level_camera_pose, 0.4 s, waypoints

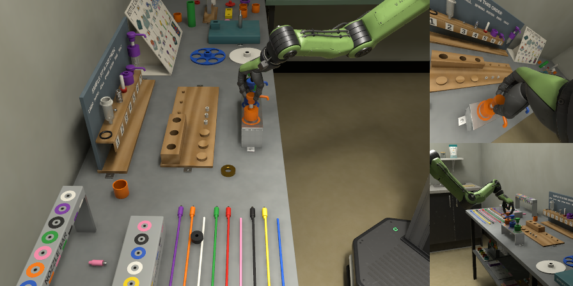R 91 686 1099, 2 100 -1, -68 2 73, 21, tips 16 27 124, 24 63 125, 5 64 125, -10 43 55. Base. Camera 857, -2 62 78, 100 3 0
R523672525502600499432502573021t500500500i500500500m500500500r500500500 B500500500

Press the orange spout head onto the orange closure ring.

R523672524503600500431502573009t500499500i500501500m500501500
